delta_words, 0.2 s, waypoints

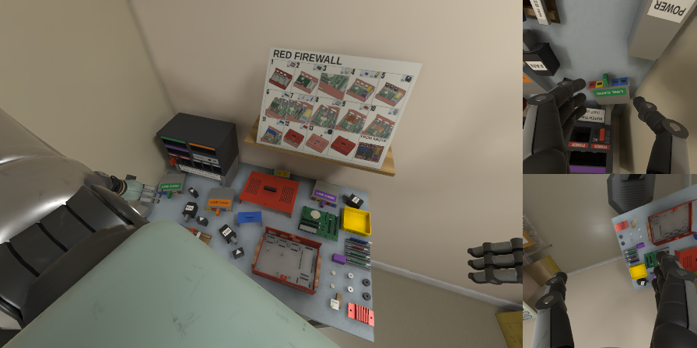R 411 323 46, 0 100 0, -83 0 56, 126, tips 0 -75 145, 23 74 147, 0 74 147, -23 74 147. L -476 671 458, 12 89 45, -97 2 23, 71, tips 0 45 145, 23 -43 147, 0 -44 147, -23 -44 147. Base. Camera 1653, 0 76 65, 100 0 0

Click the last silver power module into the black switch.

R away 1 tipaway 0 L left 33 down 9 near 41 ccw 1t500500500i500500500m500500500r500500500 B500500500
